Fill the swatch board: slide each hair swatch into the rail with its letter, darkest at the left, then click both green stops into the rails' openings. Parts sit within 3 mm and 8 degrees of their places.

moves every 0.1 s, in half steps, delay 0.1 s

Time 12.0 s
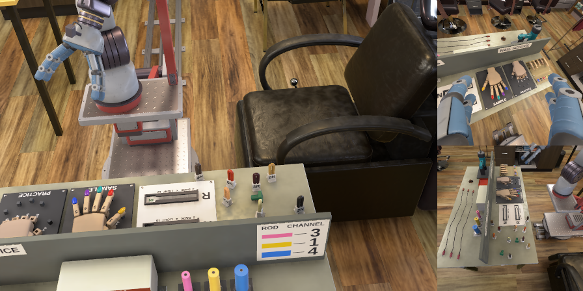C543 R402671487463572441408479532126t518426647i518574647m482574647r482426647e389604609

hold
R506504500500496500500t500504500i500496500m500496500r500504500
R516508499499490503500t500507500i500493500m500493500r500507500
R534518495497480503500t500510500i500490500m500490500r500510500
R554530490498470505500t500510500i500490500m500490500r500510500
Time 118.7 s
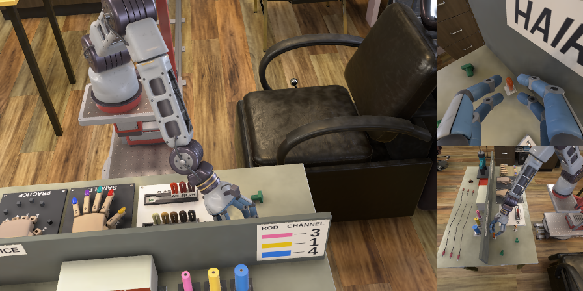C543 R506756434557570458441500419025t518479647i518521647m482521647r482479646e442636510

hold
R500504500
hold
hold
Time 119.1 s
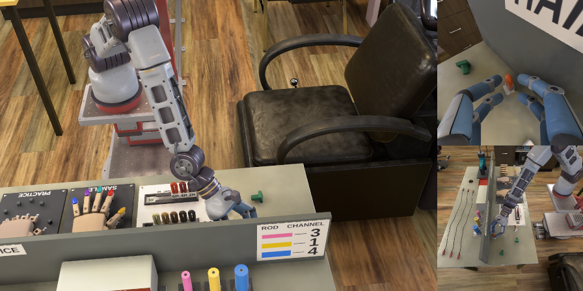C543 R507759433557570458441500419025t518479647i518521647m482521647r482479646e443639508

Rt500511500i500489497
Ri500488496
Ri500488496
Ri500489497
Rt500503500i500490497
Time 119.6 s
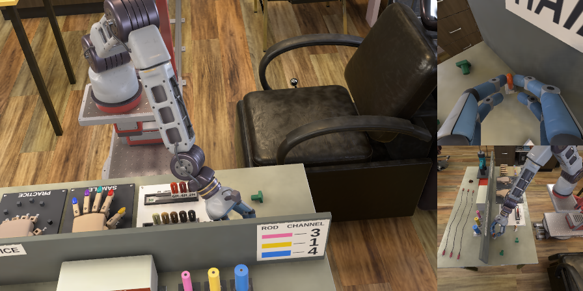C543 R507759434557570458441500419006t518489647i518511644m482521647r482479646e443639508

Rt500504499i500490497
Rt500507498i500490496
Rt500509496
Rt500511495
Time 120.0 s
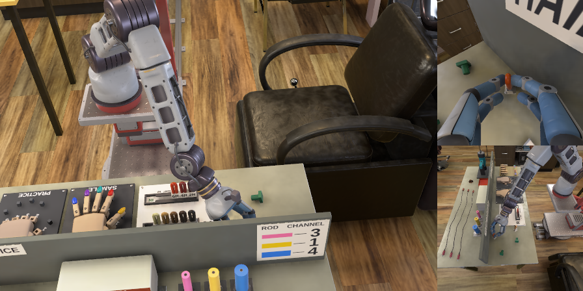C543 R507759434557570458441500419004t518488648i518507644m482521647r482479646e443639508

Rt500513493
hold
hold
hold
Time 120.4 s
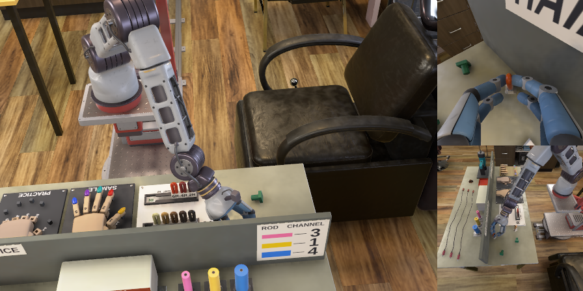C543 R507759434557570458441500419003t518490646i518508644m482521647r482479646e443639508

R500480500
R498456501
R493422505500496500500
R482406508502490499500
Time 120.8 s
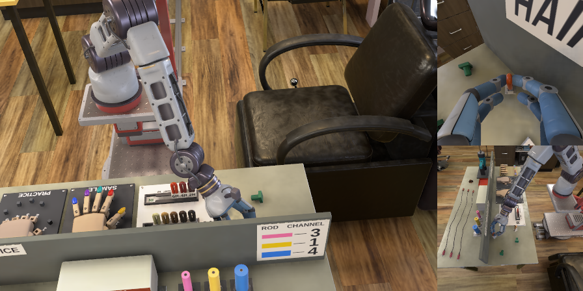C543 R506755434558570458441500419003t518490646i518509644m482521647r482479646e442636510

R457408521502484499500
R431434534502478499500
R411464548502474499500
R399486552502472499500
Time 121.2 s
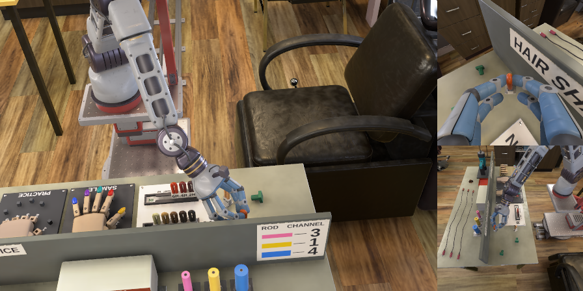C543 R499738438562570464449501414003t518490646i518509644m482521647r482479646e432625518

R394498556501470497500
R394500556501470497500
R392502556502470499500
R394500556502472499500
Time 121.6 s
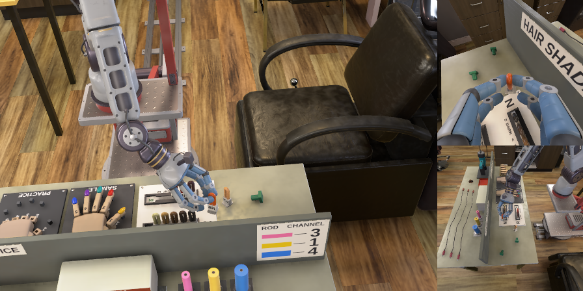C543 R478737449568570477467501406003t518490646i518509644m482521647r482479646e419619520

R394502554504472499500
R394500554504472499500
R394502554502470499500
R396506553502470499500
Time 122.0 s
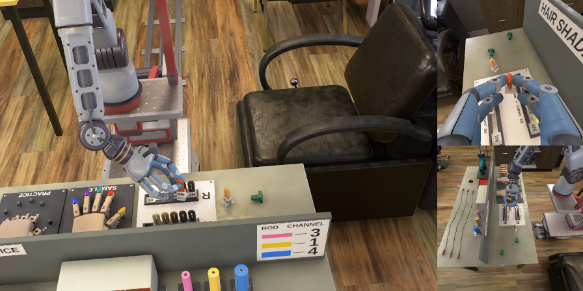C543 R457737460571570491485503401003t518490646i518509644m482521647r482479646e407617522

R404526548502472499500
R419548541502474499500
R446570527502482499500
R471576514502488499500
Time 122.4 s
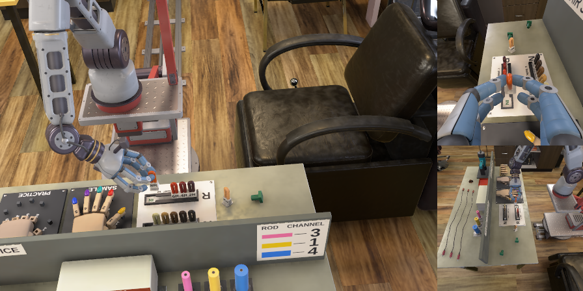C543 R437741471572569506504503400003t518490646i518509644m482521647r482479646e397619519

R489564506
R498544501
R500522500
hold
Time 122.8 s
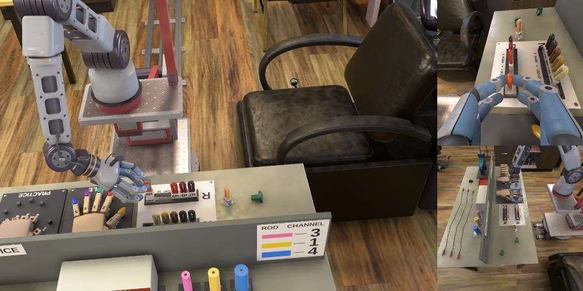C543 R433754473572569510510504401003t518490646i518509644m482521647r482479646e393626509

hold
hold
R501500502497502499500
R501502504495504498500
R501506504495504498500
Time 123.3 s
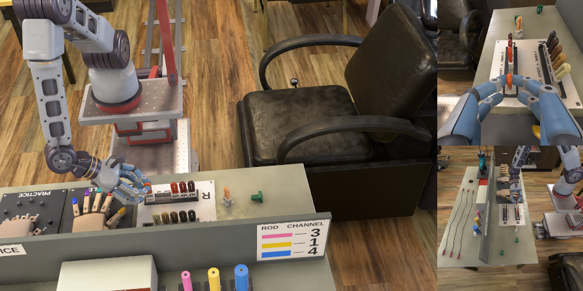C543 R433755473572569509509504401003t518490646i518509644m482521647r482479646e393627509

R501510502497504499500
R501512502
R500500500500500500500
hold
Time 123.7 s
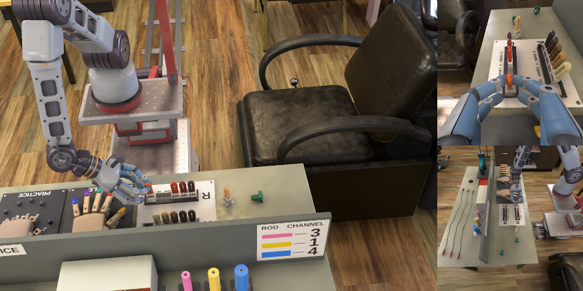C543 R434756473573568506507501400003t519490646i518509644m482521647r482479646e393627508

Rt500500501
Rt500500502
hold
Rt499505500
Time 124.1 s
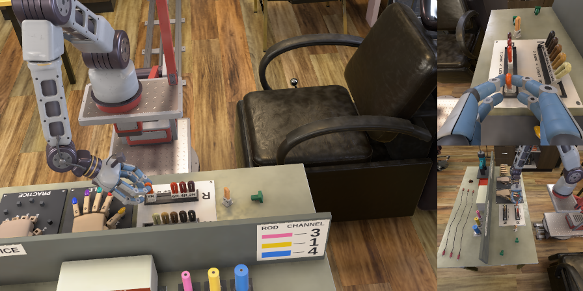C543 R434756473573568506507501400004t519487648i518507643m482521647r482479646e393627508

Rt499509497
R500504500t499512494
R500508500
R500510500
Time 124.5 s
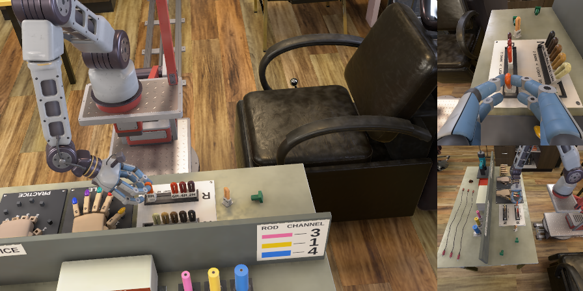C543 R434756473573568506507502400003t518488648i518507644m482521647r482479646e393627508

R500500500t500502498
Rt501503498
Rt501505498
Rt501509497
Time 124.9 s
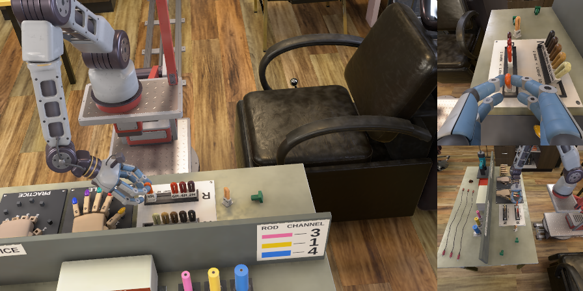C543 R434756473573568506507501400004t518487647i518506643m482521647r482479646e393627508

Rt500512496
Rt499515495
R500500500
R500496500
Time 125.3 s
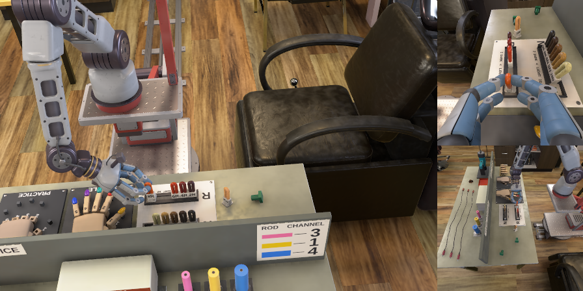C543 R434756473573568506507501400003t519489647i518507643m482521647r482479646e393627508

R500492500t500501499
hold
R500496500t500501498
Rt500506496
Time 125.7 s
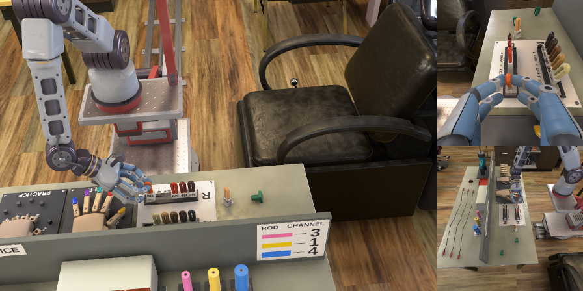C543 R434755473573568506507501400004t518487648i518507643m482521647r482479646e393627509

Rt500510495
Rt500514494
R499500498503498501500
R501500496508492504500
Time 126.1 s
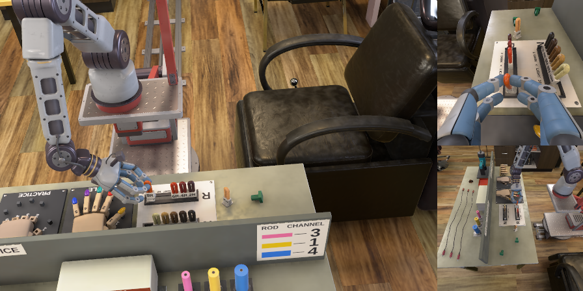C543 R434755473573568506507501400003t518487647i518506643m482521647r482479646e393626509

R502500493515486506500
R501498491517484507500
R500498494513486508500
hold
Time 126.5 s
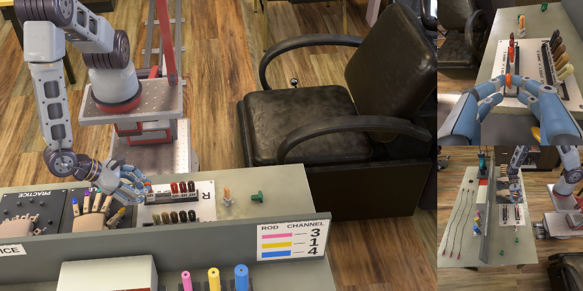C543 R434755473569570517515510402003t518489646i518507643m482521647r482479646e394628507

R500500500503496501500
hold
hold
R501502504491510499500
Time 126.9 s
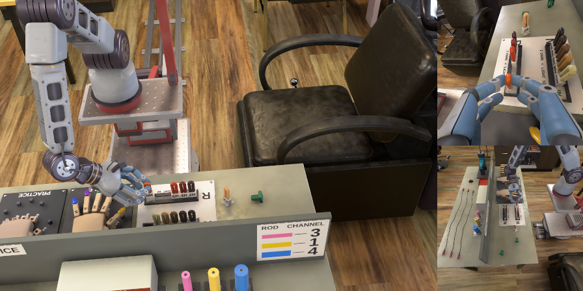C543 R433755472567571522518513403003t518489646i518507643m482521647r482479646e395629506

R503504508485516499500
R501504508487512498500
hold
hold
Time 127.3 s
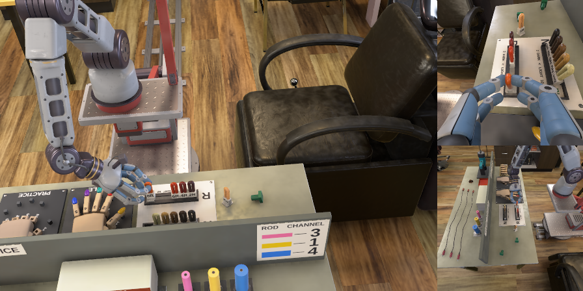C543 R434755473569571513511506401003t518489646i518507643m482521647r482479646e395627509

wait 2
R498500501500502500500
R497502499
R497506499
R500510500
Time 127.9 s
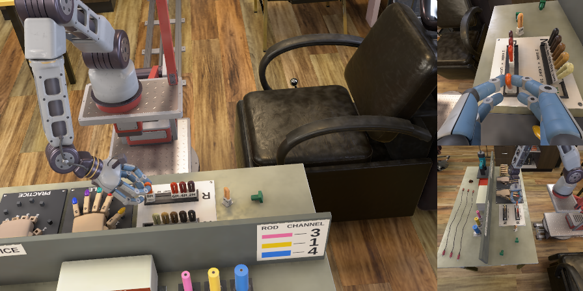C543 R433756473569571511510506401003t518489646i518507643m482521647r482479646e394627509

R501512502
R500510500
R500510500
R500508500
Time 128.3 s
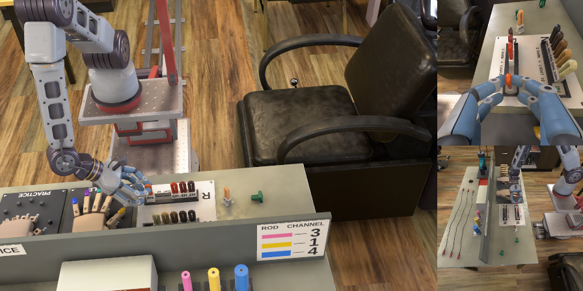C543 R434758473569571512510506401003t518489646i518507643m482521647r482479646e394628507

R500500500
Rt500503500
Rt499504501
Rt499506500
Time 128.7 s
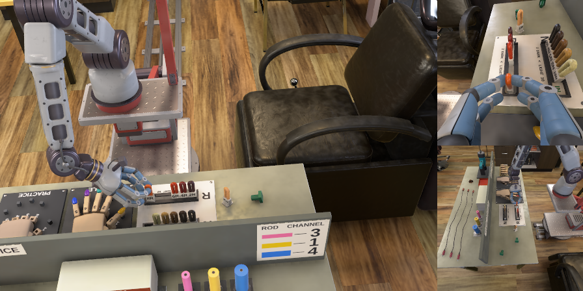C543 R433758473569571511510506401003t519488647i518507643m482521647r482479646e394628507

Rt499509499
Rt500512496
Rt500511495i500493497
Rt500504498i500497499
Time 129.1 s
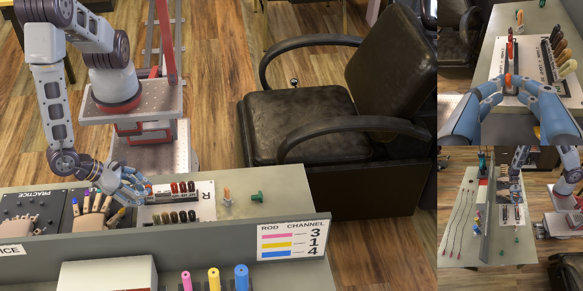C543 R433758473569571512511506401003t518489649i518507644m482521647r482479646e394628507

Rt500499500i500499500
Rt500498501i500499500m500501500r500499500
Rt500498500i500500499m500502500r500498500
Ri500501500
Rt500497499i500503500m500503500r500497500
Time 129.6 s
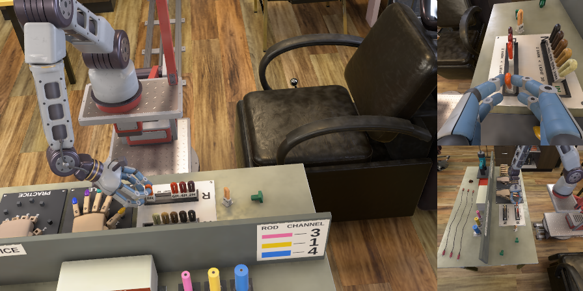C543 R433758473569571511510506401006t518486649i518508644m482522647r482478646e394628507

Rt500493499i500508501m500506500r500494500
Rt500489499i500513502m500509500r500491500
Rt500490499i500513502m500508500r500491500
Rt500494499m500505500r500495500
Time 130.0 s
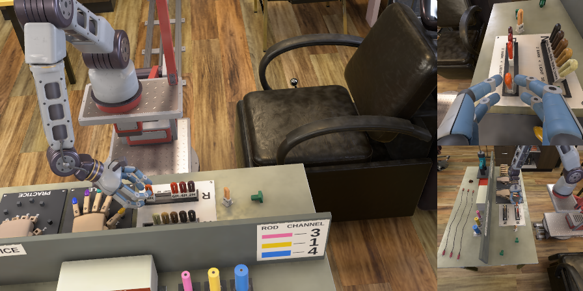C543 R433758473569571512510506401023t518478648i518517645m482528647r482472647e394628507

Rt500498499i500505501m500501500r500499500
Ri500503501m500499500r500501500
R499500504501504502500t500501500m500498500r500502500
R499502509503510503500m500497500r500503500
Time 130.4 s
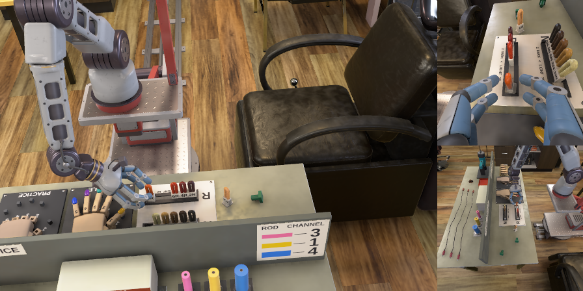C543 R433758473569571511510506401034t518474647i518524646m482531647r482469647e394628507

R499502511505522502500m500497500r500503500
R501502508508532504500m500497500r500503500
R503502509508538506500m500497500r500503500
R508504510508538506500m500497500r500503500
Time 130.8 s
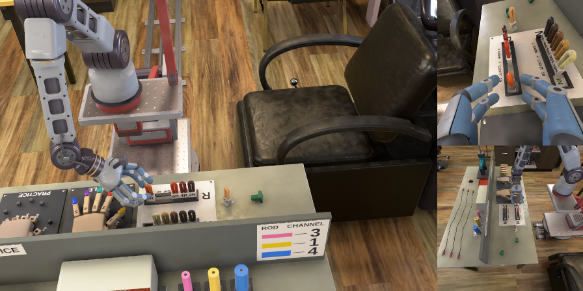C543 R433759475569573503493510401034t518475647i518525647m482528647r482472647e394626509

R508502510508540504500
R507502508510540503500
R507502508510540505500r500501500
R509504507508538506500
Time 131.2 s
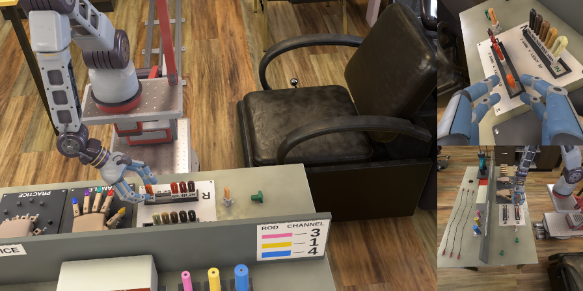C543 R435759476566575489466516407034t518475647i518525647m482525647r482474647e396623513

R510502505506526504500
R513500502
R522500501
R530502502
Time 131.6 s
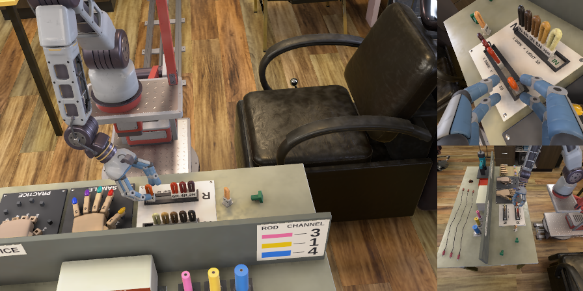C543 R437759477562577482452518414034t518475647i518525647m482525647r482475647e399621515

R537502502
R541502503
R541502503
R537502502
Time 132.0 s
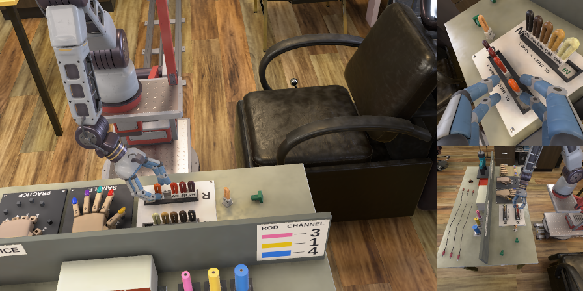C543 R445760477562577482452518414034t518475647i518525647m482525647r482475647e404621515

R530500500
R522500501
R511500501
R504500501
